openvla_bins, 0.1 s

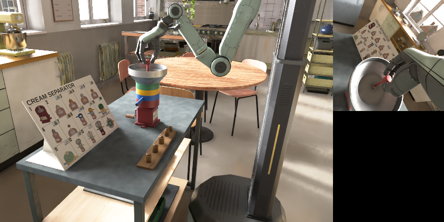R -90 -252 1282, -7 91 42, -96 5 -27, 20, tips 19 36 148, 30 75 150, 9 77 150, -13 51 68. Base. Camera 599, 3 -93 -38

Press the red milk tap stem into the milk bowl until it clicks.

128 124 126 128 128 128 61 129 129 129 128 127 128 128 128 128 128 128 128 128 128 128
